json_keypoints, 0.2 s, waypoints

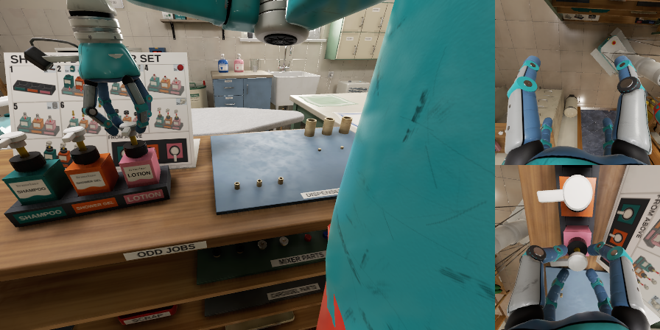R 492 -255 156, 0 0 -100, 8 -100 0, 44, tips 0 -29 123, 29 0 123, 0 29 123, -29 0 123. L 436 285 323, 0 0 -100, 0 -100 0, 126, tips 0 73 123, 73 0 123, 0 -73 123, -73 0 123. Base. Head -58 31. Camera 124 -76 277, 45 -73 -52, -85 -53 0
{"right": {"points": [492.3, -254.4, 276.3, 490.0, -223.1, 156.2, 494.9, -286.7, 156.4], "thumb": [0.0, -28.6, 122.8], "index": [28.6, 0.0, 123.2], "middle": [0.0, 28.6, 123.3], "ring": [-28.8, 0.0, 123.3]}, "left": {"points": [436.3, 285.1, 442.9, 436.1, 212.1, 322.9, 436.0, 358.2, 322.9], "thumb": [0.0, 72.7, 123.1], "index": [72.8, 0.0, 123.1], "middle": [0.0, -72.8, 123.1], "ring": [-72.8, 0.0, 123.1]}, "base": [0.0, 0.0, 0.000], "head": [-1.013, 0.541]}

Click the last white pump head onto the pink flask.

{"right": {"points": [488.7, -256.1, 304.5, 486.6, -224.8, 184.3, 491.5, -288.3, 184.6], "thumb": [0.0, -28.7, 122.8], "index": [28.5, 0.0, 123.4], "middle": [0.0, 28.5, 123.5], "ring": [-28.7, 0.0, 123.4]}, "left": {"points": [435.9, 285.2, 442.9, 435.8, 212.1, 322.9, 435.7, 358.2, 322.9]}, "base": [0.0, -0.1, 0.000]}
